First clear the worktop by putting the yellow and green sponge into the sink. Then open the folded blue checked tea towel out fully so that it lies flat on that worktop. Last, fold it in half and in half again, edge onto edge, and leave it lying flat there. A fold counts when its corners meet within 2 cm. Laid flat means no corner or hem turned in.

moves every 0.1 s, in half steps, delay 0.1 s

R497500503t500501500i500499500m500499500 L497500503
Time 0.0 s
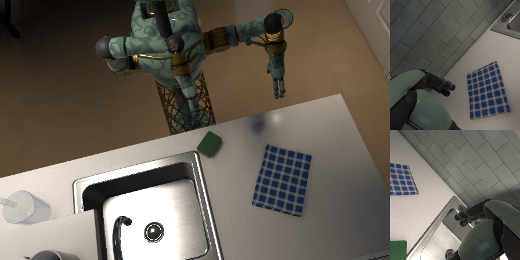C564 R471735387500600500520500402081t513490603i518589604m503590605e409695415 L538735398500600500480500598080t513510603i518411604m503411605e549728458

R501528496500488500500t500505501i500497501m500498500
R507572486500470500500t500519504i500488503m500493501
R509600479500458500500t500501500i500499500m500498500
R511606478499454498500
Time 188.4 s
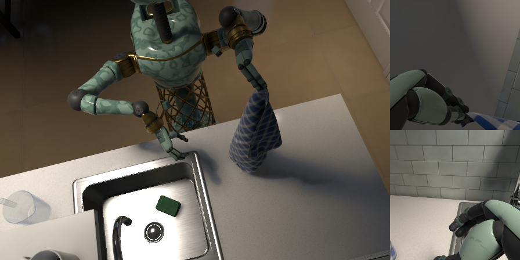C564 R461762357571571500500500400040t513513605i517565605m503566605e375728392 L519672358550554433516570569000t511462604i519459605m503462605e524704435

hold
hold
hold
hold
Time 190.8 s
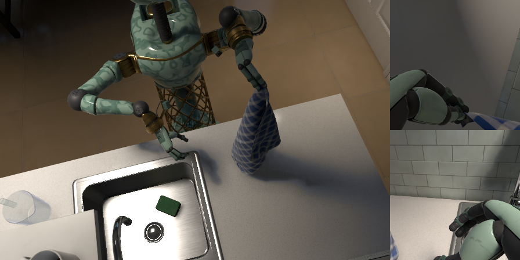C564 R461762357571571500500500400040t513513605i517565605m503566605e375728392 L519672358550554433516570569000t511462604i519459605m503462605e524704435

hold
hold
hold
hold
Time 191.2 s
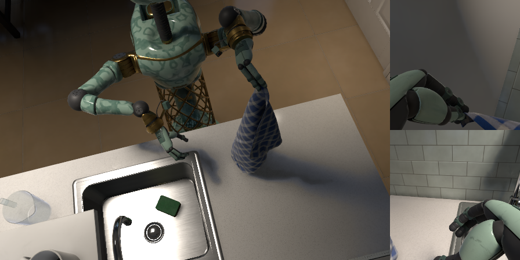C564 R461762357571571500500500400040t513513605i517565605m503566605e375728392 L519672358550554433516570569000t511462604i519459605m503462605e524704435

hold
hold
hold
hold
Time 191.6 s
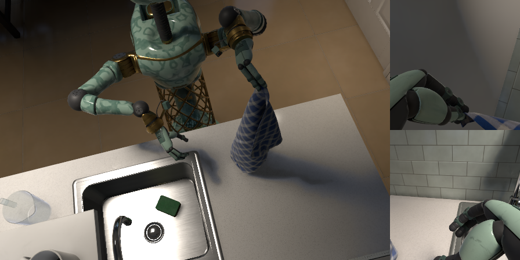C564 R461762357571571500500500400040t513513605i517565605m503566605e375728392 L519672358550554433516570569000t511462604i519459605m503462605e524704435

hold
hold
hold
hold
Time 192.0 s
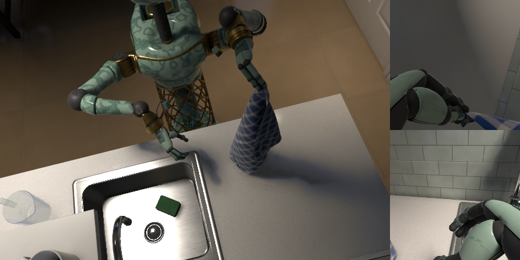C564 R461762357571571500500500400040t513513605i517565605m503566605e375728392 L519672358550554433516570569000t511462604i519459605m503462605e524704435

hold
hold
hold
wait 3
R503494512491486513500t500502500 L496500507499510496500
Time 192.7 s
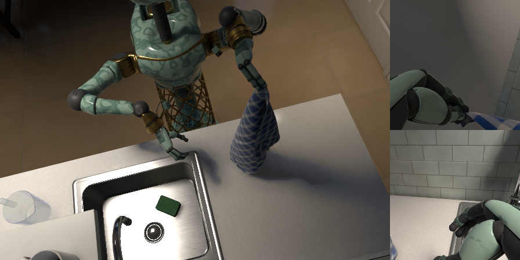C564 R461762357571571500500500400040t513513605i517565605m503566605e375728392 L519672358550554433516570569000t511462604i519459605m503462605e524704435

R505486519483472523500t501510499i500494500m500497500 L493498512498518494500
R508482523481466528500t500502500i500498500 L496498516499520496500
R508482523479466528500t500511498i500493499m500496499 L496498516499522496500
R508484523479466528500t499497500i500501500m500499500 L495498514498522494500
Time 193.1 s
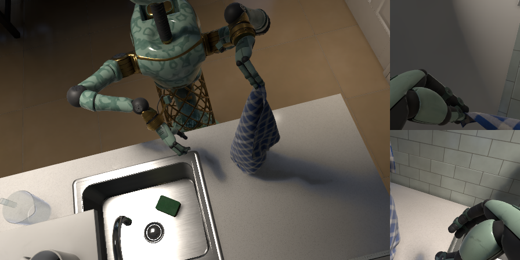C564 R462760360557582503521490403032t513518604i517562605m503563605e377724394 L518671360543552426527570566000t511462604i519459605m503461605e527705437

R506484521479466528500 L495500512498520494500
R506484521479466528500 L492500510499520496500
R504484522481466528500 L490498511499522496500e512514491
R504484524481468528500 L491498513498522494500
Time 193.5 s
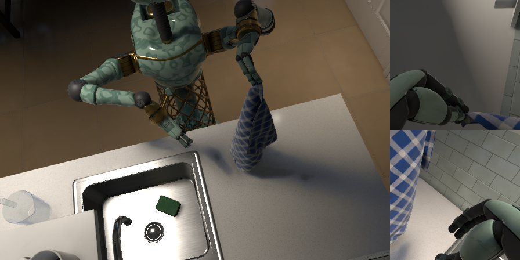C564 R463756365537593501548482414034t512517604i517562605m503563605e380718395 L516671362532550420540570560000t511462604i519459605m503461605e531707438

R506486523479468528500 L492498510498520494500
R506486523479466530500 L493498512499520496500
R505484526481466528500 L491498513501520496500
R504486524481466528500 L491498513500522494500
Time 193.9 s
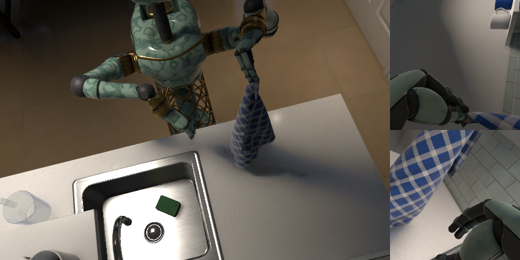C564 R464753369515599493572484432034t512516604i517562605m503563605e384714397 L515671364521549415552568552000t511462604i519459605m503461606e533710437

R506488523479466528500 L490498511498522494500
R506490521475466521500 L490498511498520494500
R505492519471468514500 L490498511498520494500
R503492518467468509500 L490498511499520496500
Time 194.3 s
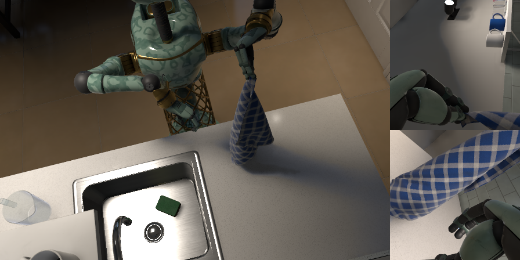C564 R465751373501597477589488456034t512516604i517562605m503563605e388710397 L513670366509547412562566542000t511462604i519459605m503461605e534711437

R500494516466466505500 L489498511499522496500
R500496516466466503500 L489498511498522494500
R502496516466468503500 L490500511500520494500
R502496516466468503500e490510494 L492498510500520494500
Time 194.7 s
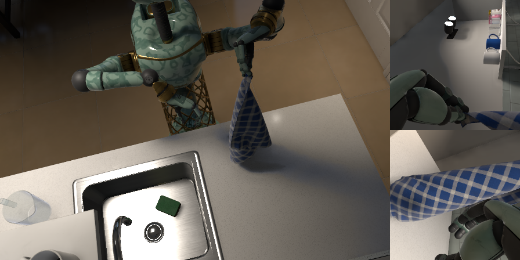C564 R466749376506588453597484484034t512516604i517562605m503563605e386710399 L511670367496547412571564530000t511462604i519459605m503461605e533711435

R504498515466466505500 L492498510498520494500
R504498514466466505500 L490500511498520494500
R502498514466466503500 L490500511499520496500
R502498514466468503500 L490498511501522496500
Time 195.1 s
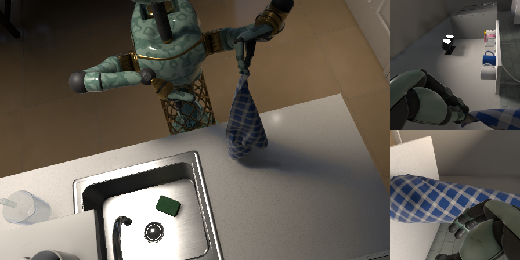C564 R468748378518573434598487513034t512516604i517562605m503563605e383711399 L510669369484546413577561518000t511462604i519459605m503461605e531710433

R502496514466468503500 L490496511500522494500
R502496514466466503500e488498509 L489498511498520494500e444466492
R499498513468470504500e491484521 L490502511499514496500e459478494
R498500509480482503500e498488515 L494504508e482492496
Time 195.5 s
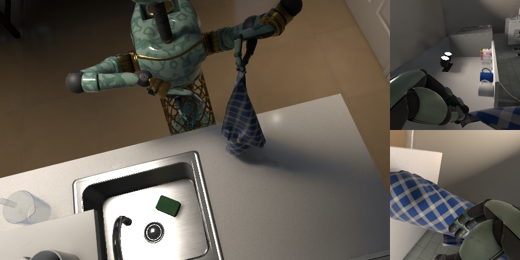C564 R470746380535554424592497540034t512516604i517562605m503563605e380712400 L508669371472547416581558505000t511462605i519459605m503461605e522704432

Re501498504 L497504505e495500497
Le497502497
hold
hold
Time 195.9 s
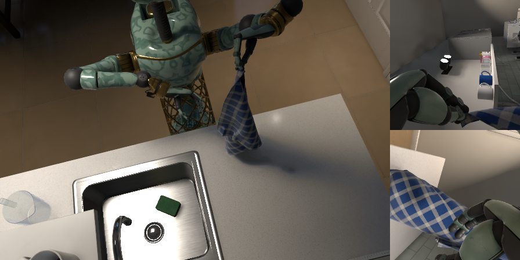C564 R470746381539550423589500545034t512516604i517562605m503563605e379710402 L508669371471547417582558505000t511462605i519459605m503461605e520703432

hold
hold
hold
R495500503
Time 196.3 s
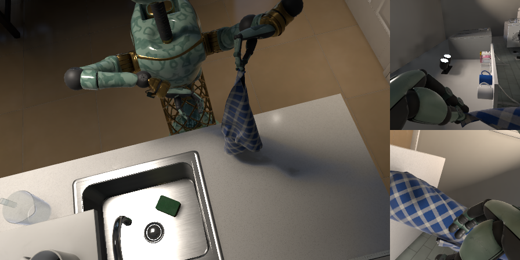C564 R470746380539550423589500545034t512516604i517562605m503563605e380710402 L508669371471547417582558505000t511462605i519459605m503461605e520703432

hold
hold
hold
hold
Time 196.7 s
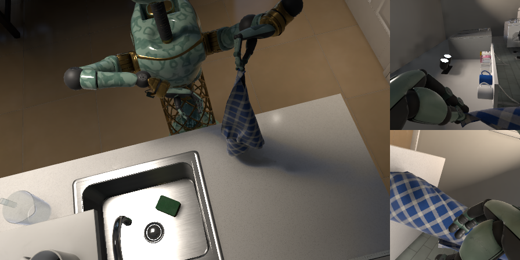C564 R470746381539550423589500545034t512516604i517562605m503563605e379710402 L508669371471547417581558505000t511462605i519459605m503461605e520703432

hold
hold
hold
hold
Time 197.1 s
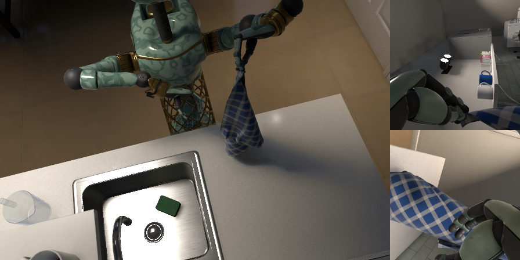C564 R470746381539550423589500545034t512516604i517562605m503563605e379710402 L508669371471547417581558505000t511462605i519459605m503461605e520703432

hold
hold
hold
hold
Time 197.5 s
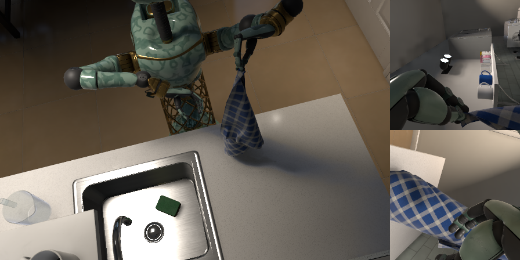C564 R470746381539550423589500545034t512516604i517562605m503563605e379710402 L508669371471547417581558505000t511462605i519459605m503461605e520703432

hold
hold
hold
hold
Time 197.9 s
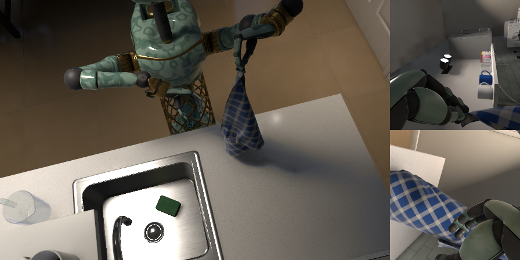C564 R470746381539550423589500545034t512516604i517562605m503563605e379710402 L508669371471547417581558505000t511462605i519459605m503461605e520703432

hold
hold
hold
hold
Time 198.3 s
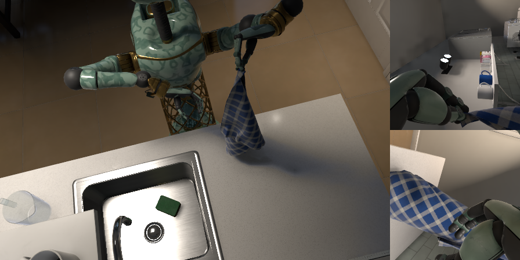C564 R470746381539550423589500545034t512516604i517562605m503563605e379710402 L508669371471547417581558505000t511462605i519459605m503461605e520703432

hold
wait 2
R499494490526512489500t500502500i500498500m500498500e502494506
R500490475552524476500t501507499i500496500e500492508
R500488469559528474500t500502500i500498500e500502500 Le505506495
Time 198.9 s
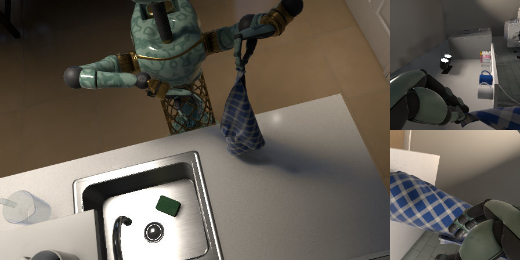C564 R470746379537558428592489538032t512517604i517562605m503562605e379710402 L508669371471547417581558505000t511462605i519459605m503461605e519702432

R500488469561528473500t501510498i500494499m500497499e500510492
R500490469561528473500t500498500i500501500m500499500 Le501504498
R498490469559528474500t500497501
R500490469559528472500m500501501
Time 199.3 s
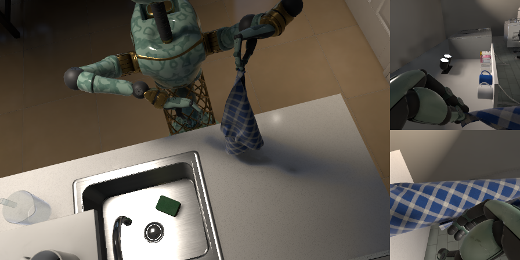C564 R470744372538580453591460505025t513522603i517558605m503560605e379711402 L508669371472547417582558505000t511462605i519459605m503461605e520702432

R502492470559528472500
R504494470559528474500
R506494469559528474500
R511496470559528474500
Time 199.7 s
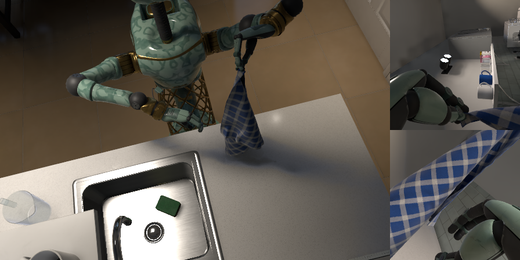C564 R472742365548586483578449464030t513518605i517560605m503561605e380714398 L508669371471547417582558505000t511462605i519459605m503461605e520702432

R515498471559528474500
R518498473559528474500
R519500472559530474500
R520500474559530474500
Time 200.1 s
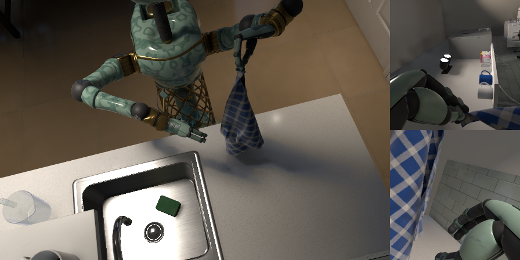C564 R476741359564576510557462427030t513518605i517560605m503561605e383717394 L508669371472547417581558505000t511462605i519459605m503461605e520702432

R520500474559528474500
R520500474559528474500
R517502477555526475500e530504490
R510502489535516484500e519500495 Le501504496
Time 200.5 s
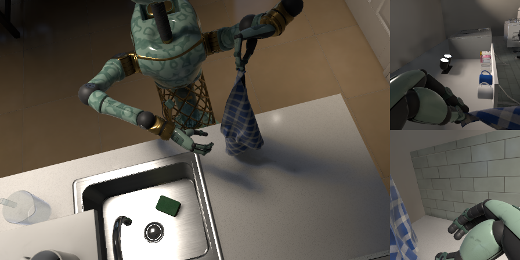C564 R482741353581553525534492406030t513518605i517560605m503561605e389718391 L508669371471547417581558505000t511462605i519459605m503461605e520702432

Re509504495
R497498505499502498500
hold
hold
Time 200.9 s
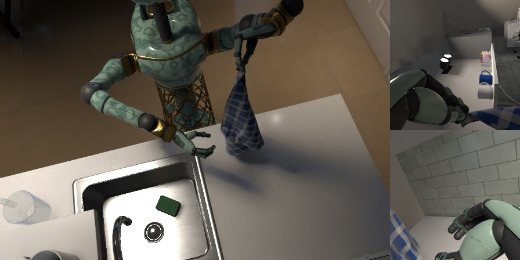C564 R483741352585547526529500404030t513518605i517560605m503561605e391717391 L508669371471547417581558505000t511462605i519459605m503461605e520702432

hold
hold
R499502502
R499502504
hold
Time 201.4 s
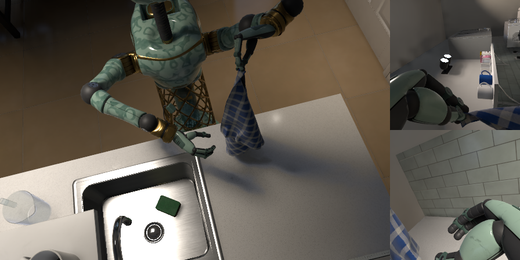C564 R483741352585547526529500404030t513518605i517560605m503561605e392717391 L508669371471547417581558505000t511462605i519459605m503461605e520702432

hold
hold
Re500516492
Re496524486 Le503506495
R497500503500500500500e496530485
